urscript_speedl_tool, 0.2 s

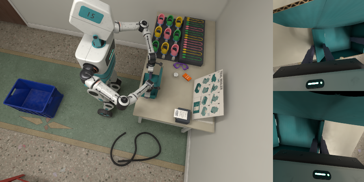R 131 1363 564, 1 100 -1, -19 -1 -98, 9. L 170 1325 768, 4 98 -17, -18 -16 -97, 38. Base. Camera 2159, 2 91 42, 100 -2 0

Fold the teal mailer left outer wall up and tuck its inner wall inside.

speedl(in_tool([0.000, 0.000, 0.000, 0.00, 0.00, 0.00]), a=5) # right
rq_move(255) # right
speedl(in_tool([-0.003, -0.023, 0.045, 0.46, 0.00, 0.04]), a=5) # left
rq_move(185) # left
set_base([0.000, 0.000, 0.00])
